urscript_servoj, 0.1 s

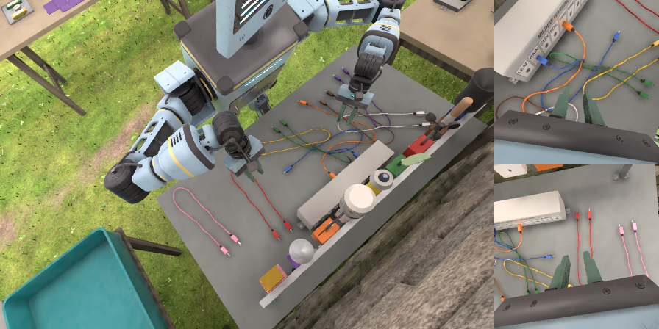R joints 132 61 -82 135 95 -94 69, 400 -238 248, 31 3 -95, 9 -100 0, 26. L joints 97 64 -74 133 85 -65 -3, 406 171 120, 17 -47 -87, -94 -34 0, 26. Torso joints 414. Base. Camera 680 -348 972, -40 14 -90, 61 78 -16
servoj([2.3062, 1.0712, -1.4289, 2.3609, 1.6507, -1.6360, 1.2034]) # right
rq_move(195) # right
servoj([1.6909, 1.1226, -1.2901, 2.3201, 1.4838, -1.1331, -0.0569]) # left
rq_move(195) # left
set_torso([0.414])
set_base([0.000, 0.000, 0.0000])

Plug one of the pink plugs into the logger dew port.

servoj([2.2032, 1.2724, -1.4398, 2.4072, 1.5111, -1.5462, 1.0259]) # right
servoj([1.6841, 1.1582, -1.2665, 2.2813, 1.7042, -1.1875, -0.4948]) # left
set_base([0.000, 0.000, -0.0001])
